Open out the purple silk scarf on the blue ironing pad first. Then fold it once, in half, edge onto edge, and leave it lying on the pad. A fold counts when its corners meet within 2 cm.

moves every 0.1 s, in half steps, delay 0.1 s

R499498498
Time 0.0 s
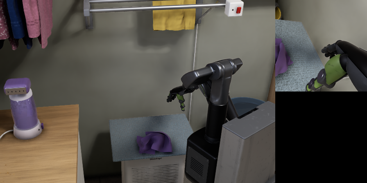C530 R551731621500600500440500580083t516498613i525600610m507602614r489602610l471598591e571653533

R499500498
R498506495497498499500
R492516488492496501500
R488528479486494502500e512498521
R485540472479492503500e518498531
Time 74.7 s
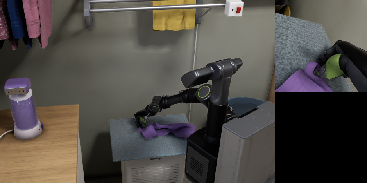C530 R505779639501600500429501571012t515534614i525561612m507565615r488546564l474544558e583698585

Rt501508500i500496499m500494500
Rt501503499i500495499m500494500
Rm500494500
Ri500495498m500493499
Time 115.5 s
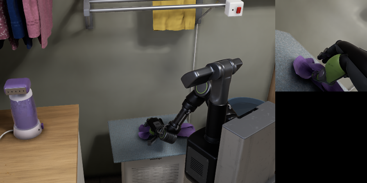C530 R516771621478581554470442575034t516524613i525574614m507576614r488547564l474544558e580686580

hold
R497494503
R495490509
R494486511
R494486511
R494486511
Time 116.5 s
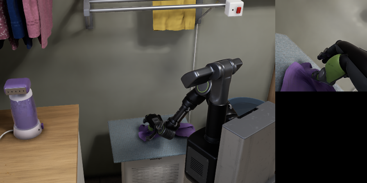C530 R515768625478581554470442575034t516524613i525574614m507576614r488547564l474544558e581684580

R499498498
hold
R497498497497502499500t500499500i500503500m500501500
R495498494488504497500
R490496493480506494500
R490496493474510492500
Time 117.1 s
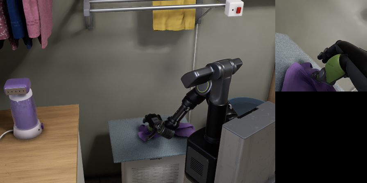C530 R514768625479583551470445578035t516524613i525575614m507577614r488547564l474544558e581684580

R489496494469512490500
R488496492467512491500
R488498492467510491500
R488498492467510491500
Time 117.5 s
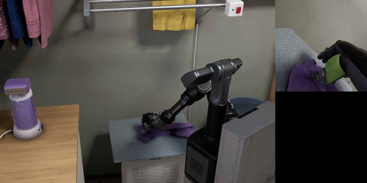C530 R512768624488593534474464589036t516524613i525575614m507577614r488547564l474544558e581681578

R489500494467512491500
R490502493465512490500
R492514493470510492500
R492532493482506495500
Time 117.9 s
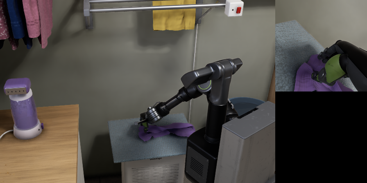C530 R510768622497599512480487597036t516524613i525575614m507577614r488547564l474544558e580680578

R495546494492504497500
R496546495
R499532498500500500500
hold
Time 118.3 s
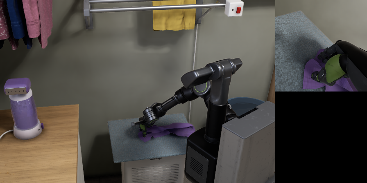C530 R509776621500600503483497598036t516524613i525575614m507577614r488547564l474544558e576685578

hold
R501498497
hold
Rt500503500i501497500m500497500
Rt500505500i501495500m500495500
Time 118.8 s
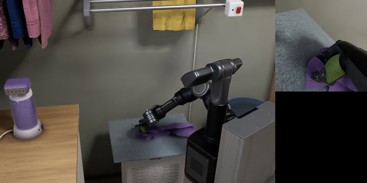C530 R509778621499600504482496598036t516524613i525575614m507577614r488547564l474544558e576686579

Rt500505500i500495500m500495500
Rt500505500i500495500m500495500
Rt500504500i500495499m500495500
Rt500504500i500496500m500495500
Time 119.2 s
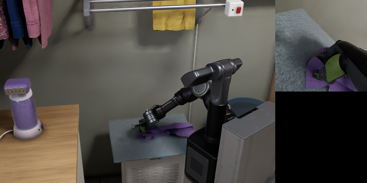C530 R509778621499600504482496598025t516529613i526570614m507571614r488547564l474544558e576686579

Rt500504500m500495500
Rt500505500m500495500
Rt500505500i500499500m500495500
Rt500505500i500498500m500495500
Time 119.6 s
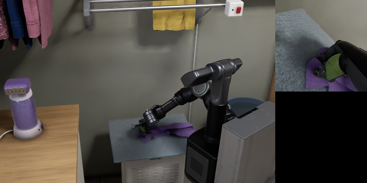C530 R509778621499600504482496598017t516533613i526566613m507566614r488547564l474544558e576686579

Rt500505500i500497500m500494500
Rt500506500i500496499m500494500
Rt500505500i500496499m500494500
Rt500505500m500494500
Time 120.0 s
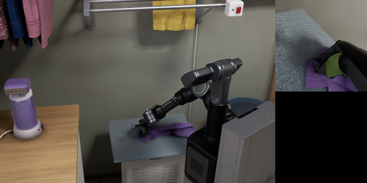C530 R509778621499600504482496598007t516539614i526564613m507560615r488547564l474544558e576686579

Rt500505499m500493499
Rt500507498
Rm500497498
Rt500503499
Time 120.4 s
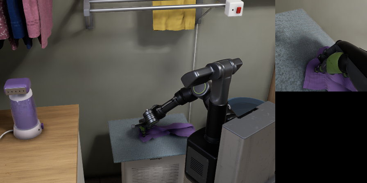C530 R509778621499600504482496598001t516541614i526561612m508556616r488547564l474544558e576686579

Rt501510497i499501501m498492497l500500499
Rt503525489i499494498m497484493r500500498l500500498
Rt506538479i498486496m496478488l501500498
Rt508540474i498485494m496475485r500500498l501500498
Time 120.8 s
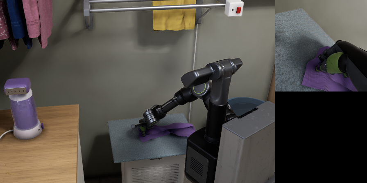C530 R509778621499600504482496598000t516544613i525560612m507556616r488547563l474544558e576686579

R499496498r500500498l501500498
R499484498r500500498
R498468496t508539475r500500498l500500498
R494452492r500500498l500500498
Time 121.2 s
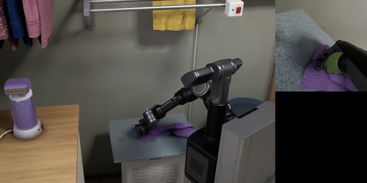C530 R509777621500600503482497598000t516546612i527557611m507556616r488547560l475544555e576685578

R492446486500498500500r500500498l500500498e515478495
R487448482500494500500r500500498l500500498
R489456481500494500500r499500498
R492472486r499500498
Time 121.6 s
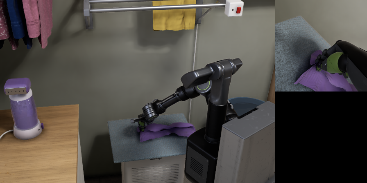C530 R507768619499600503481496598000t516546612i527557611m507556616r488547558l475544553e579681577

R497488493r500500498l500501499
Rr500501498
hold
Rl500501500
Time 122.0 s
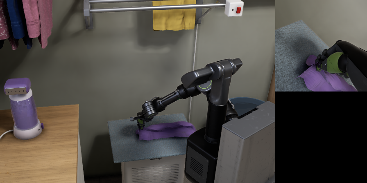C530 R506764617499600503479496598000t516546612i527557611m507556616r488547556l475544551e579679576

hold
hold
hold
hold
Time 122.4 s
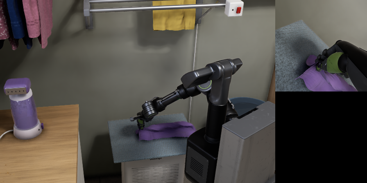C530 R506764617499600503479496598000t516546612i527557611m507556616r488548555l474545551e579679577

hold
R490482493490502498500
R479466488481506497500
R471452480473508494500
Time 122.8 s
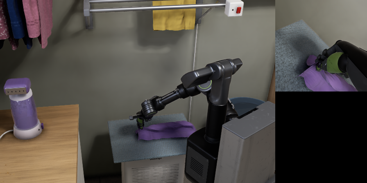C530 R506764617500600501480499598000t516546612i527557611m507556616r488548555l474545551e579679576

R469450470466508493500
R470456463462506493500
R473466460463504495500
R479478459465504496500
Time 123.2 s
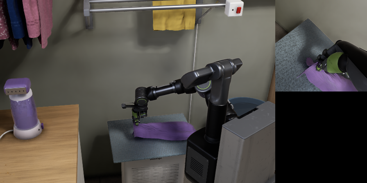C530 R500754610504597476486525596000t516546612i527557611m507556616r488548555l474545551e576680576

R482482464471504498500
R490490478484502498500
hold
R501498497499500498500
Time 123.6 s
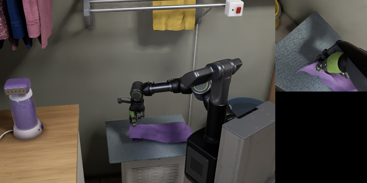C530 R497751604505592460488540591000t516546612i527558612m507556616r488548555l474545551e573683576

hold
hold
R499498498
hold
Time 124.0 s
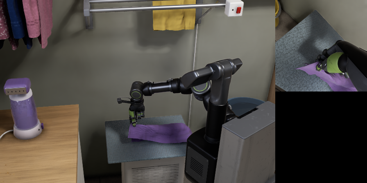C530 R497751604506591460489541591000t516546612i527558612m507556616r488548555l474545551e573683576

hold
hold
hold
hold
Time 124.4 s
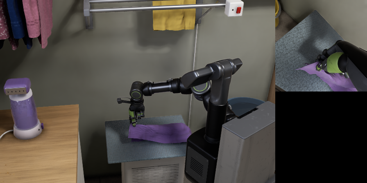C530 R497751604506591460489541591000t516546612i527558612m507556616r488548555l474545551e573683576

hold
hold
hold
hold
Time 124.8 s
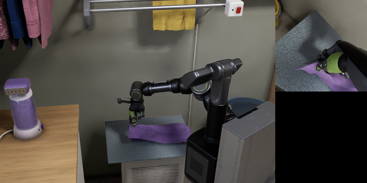C530 R497751604506591460489541591000t516546612i527558612m507556616r488548555l474545551e573683576

hold
hold
hold
hold
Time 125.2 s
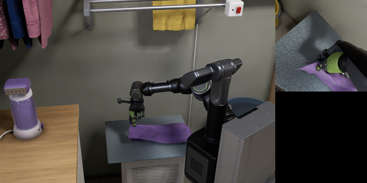C530 R497751604506591460489541591000t516546612i527558612m507556616r488548555l474545551e573683576

hold
hold
hold
hold
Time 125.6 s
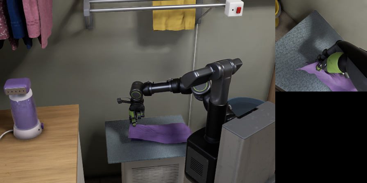C530 R497751604506591460489541591000t516546612i527558612m507556616r488548555l474545551e573683576

hold
hold
hold
hold
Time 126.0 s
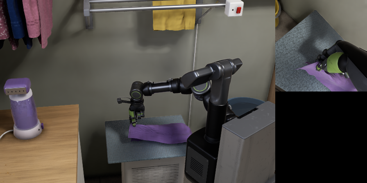C530 R497751604506591460489541591000t516546612i527558612m507556616r488548555l474545551e573683576

hold
hold
hold
hold
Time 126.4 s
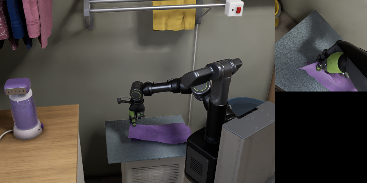C530 R497751604506591460489541591000t516546612i527558612m507556616r488548555l474545551e573683576

hold
hold
hold
hold
hold
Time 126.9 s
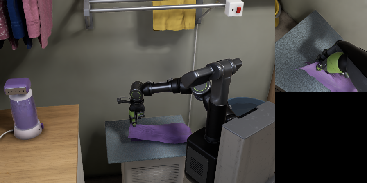C530 R497751604506591460489541591000t516546612i527558612m507556616r488548555l474545551e573683576

hold
hold
hold
hold
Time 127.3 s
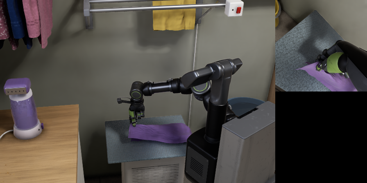C530 R497751604506591460489541591000t516546612i527558612m507556616r488548555l474545551e573683576

hold
R506484508503500501500
R512466521505500502500e516494506
R519448533507502501500
R524440538509502500500
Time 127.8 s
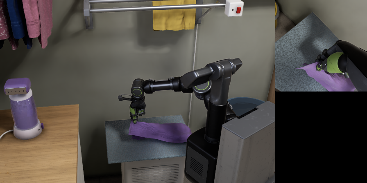C530 R498747607505592462488539592000t516546612i527558611m507556616r488548555l474545551e574683576

R526430543510500502500
R524428544510500502500
R518424545510500502500
R506424539509500500500
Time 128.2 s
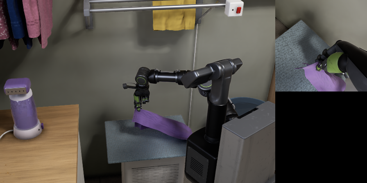C530 R503733616503595468489533594000t516546612i527558611m507556616r488548555l474545551e578679576

R496422535509500500500
R490424531509500500500
R487434525
R489450518504500500500
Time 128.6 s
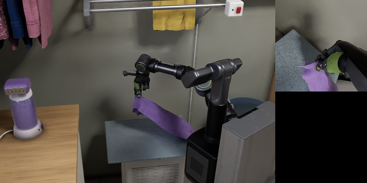C530 R502718624503596473488527596000t516546612i527557611m507556616r488548555l474545551e574677573

R493474508
R498488501
hold
R502498499
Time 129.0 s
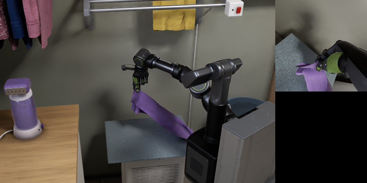C530 R501713625503597474488526596000t516546612i527557611m507556616r488548555l474545551e569678571

hold
hold
hold
hold
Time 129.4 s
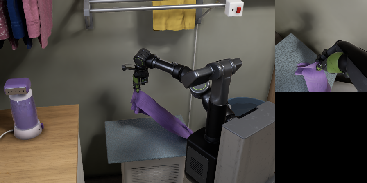C530 R501713626503597474488526596000t516546612i527557611m507556616r488548555l474545551e569678571

hold
hold
hold
hold
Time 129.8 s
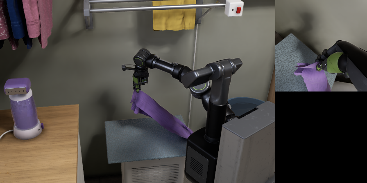C530 R501713626503597474488526596000t516546612i527557611m507556616r488548555l474545551e569678571

hold
hold
hold
hold
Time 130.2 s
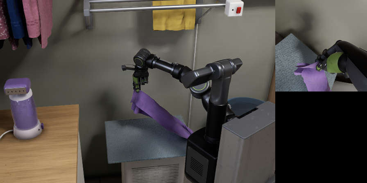C530 R501713626503597474488526596000t516546612i527557611m507556616r488548555l474545551e569678571

hold
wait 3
R485510496507496501500
R469524494512492501500
R453538493517488503500
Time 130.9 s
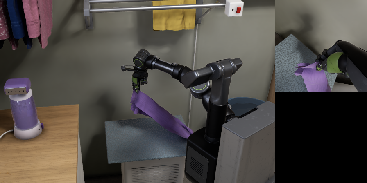C530 R501714626503597476488525596000t516546612i527557611m507556616r488548555l474545551e569678571

R446544492519486503500e488514499
R445550490521484504500e487516501
R447552489521484504500e484518503
R450554492517488503500e480520496
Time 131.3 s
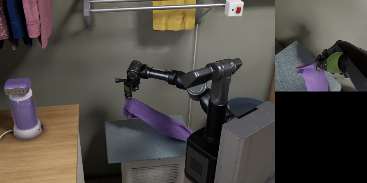C530 R490723625503599488478512597000t516546612i527557611m507556616r488548555l474545551e566680570

R455556492512492503500t508538476e473524494
R457560493511494504500
R461562491511494504500
R462562493511494504500
